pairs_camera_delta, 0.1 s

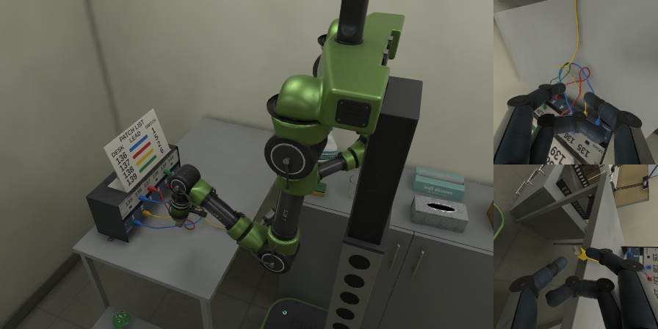R 65 257 1455, -73 68 5, -57 -57 -59, 4, tips 0 -21 146, 12 23 146, -12 -22 97. L -205 164 1299, 1 25 97, -38 90 -22, 4, tips 0 21 146, 12 -23 146, -12 22 97. Base. Camera 1998, 0 -80 -60

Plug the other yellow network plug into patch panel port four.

R: position x=-4 y=+3 z=+0 rotation rx=+0.0 ry=-0.2 rz=+0.2 grip=-1 thumb thumb_x=+0 thumb_y=-1 thumb_z=+0 index index_x=+0 index_y=+0 index_z=+0 middle middle_x=+0 middle_y=+0 middle_z=+0 | L: position x=+0 y=+0 z=+0 rotation rx=+0.0 ry=-0.1 rz=-0.1 grip=+1 thumb thumb_x=+0 thumb_y=+0 thumb_z=+0 index index_x=+0 index_y=-1 index_z=-1 middle middle_x=+0 middle_y=-1 middle_z=+0 | base forward=+0 left=+0 turn_left=+0.0
